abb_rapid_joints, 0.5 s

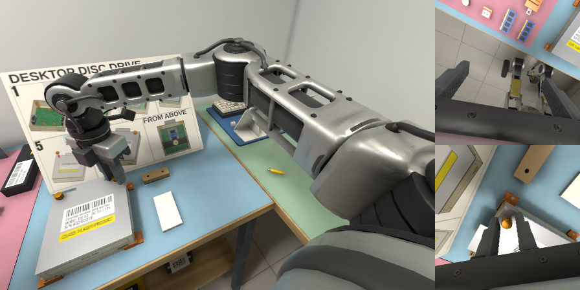R joints 98 18 -101 79 -81 83 -62, 501 -61 55, 0 0 -100, -86 -51 0, 24. L joints -21 134 42 107 132 -89 40, 371 253 257, 0 0 -100, 0 -100 0, 110. Torso joints 308. Head -40 38. Camera 106 -55 393, 60 -51 -62, -64 -77 0
T_ROB_R: MoveAbsJ [97.5,18.2,-100.9,78.6,-81.4,83.2,-61.7], vmax, fine, tool0;
T_ROB_R: g_MoveTo 24.3;
T_ROB_L: MoveAbsJ [-21.2,133.7,41.6,106.7,131.8,-89.1,40.5], vmax, fine, tool0;
T_ROB_L: g_MoveTo 110.0;
Set_torso [307.6];
Set_head [-39.9,38.0];

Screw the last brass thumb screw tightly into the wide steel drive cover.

T_ROB_R: MoveAbsJ [96.3,18.6,-98.9,78.8,-82.8,84.2,-130.1], vmax, fine, tool0;
T_ROB_L: MoveAbsJ [-21.2,133.7,41.7,106.6,131.9,-89.2,40.4], vmax, fine, tool0;
Set_head [-39.8,38.1];
